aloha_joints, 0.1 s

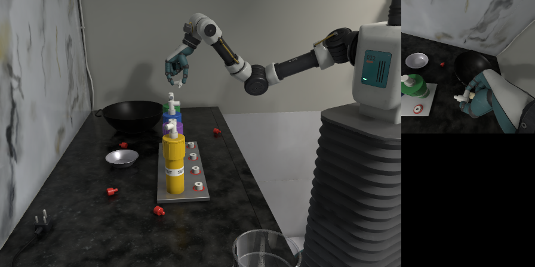R joints 49 43 91 31 -109 44, 528 -495 219, 5 28 -96, 70 -69 -17, 18, tips 16 24 124, 15 69 125, 6 45 63, -10 43 56, -22 42 51. Torso joints 323. Base. Camera 1072 619 503, -46 -80 -37, -87 50 0
[0.862, 0.749, 1.592, 0.546, -1.904, 0.774, 0.19, 0.016, 0.024, 0.124, 0.015, 0.069, 0.125, 0.006, 0.045, 0.063, -0.010, 0.043, 0.056, -0.022, 0.042, 0.051, 0.323, 0.000, 0.000, 0.000]

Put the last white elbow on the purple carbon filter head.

[0.917, 0.689, 1.592, 0.589, -1.898, 0.579, 0.03, 0.017, 0.031, 0.122, 0.016, 0.062, 0.124, 0.006, 0.044, 0.063, -0.010, 0.043, 0.056, -0.021, 0.041, 0.051, 0.323, 0.000, 0.000, 0.000]
